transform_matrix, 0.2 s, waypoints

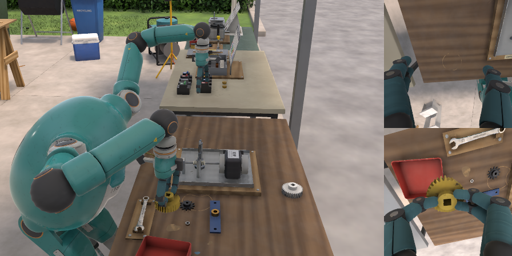R 399 -272 178, 0 6 -100, 4 100 6, 24, tips 0 -23 129, 12 17 130, -12 18 131. L 349 499 237, 0 0 -100, 0 -100 0, 126, tips 0 75 145, 12 -74 147, -12 -74 147. Base. Camera 651 -1141 829, -19 88 -44, 98 21 0
right matrix: -0.999 0.037 -0.003 0.399 0.037 0.997 0.064 -0.272 0.005 0.064 -0.998 0.178; gripper: 0.024; thumb: 0.000 -0.023 0.129; index: 0.012 0.017 0.130; middle: -0.012 0.018 0.131
left matrix: 1.000 0.000 0.000 0.349 0.000 -1.000 -0.001 0.499 0.000 0.001 -1.000 0.237; gripper: 0.126; thumb: 0.000 0.075 0.145; index: 0.012 -0.074 0.147; middle: -0.012 -0.074 0.147
base: 0.000 0.000 0.000

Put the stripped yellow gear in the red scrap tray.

right matrix: -0.970 0.244 0.003 0.398 0.244 0.968 0.058 -0.316 0.011 0.057 -0.998 0.170; gripper: 0.009; thumb: 0.000 -0.012 0.123; index: 0.012 0.007 0.125; middle: -0.012 0.007 0.126
left matrix: 1.000 0.000 0.000 0.349 0.000 -1.000 0.000 0.498 0.000 0.000 -1.000 0.237
